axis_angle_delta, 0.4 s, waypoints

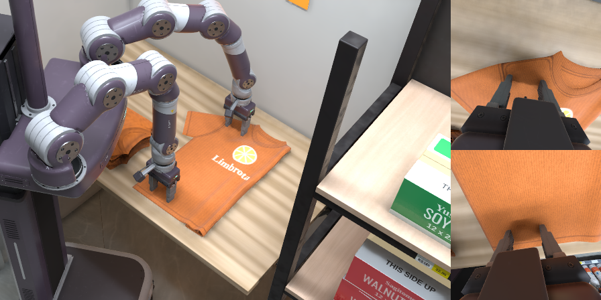R 262 68 15, -1 -1 -100, 88 -48 0, 57. L 445 405 15, -1 -1 -100, 88 -48 0, 56. Base. Camera 509 -1125 1519, -4 68 -73, 98 16 9

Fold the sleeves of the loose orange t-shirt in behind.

right position: 0.0 -0.1 -0.4; rotation: 0.69 -0.46 0.55 0.1
left position: 0.0 0.0 -0.4; rotation: 0.27 -0.95 0.15 0.1
base: 0.0 0.0 0.0
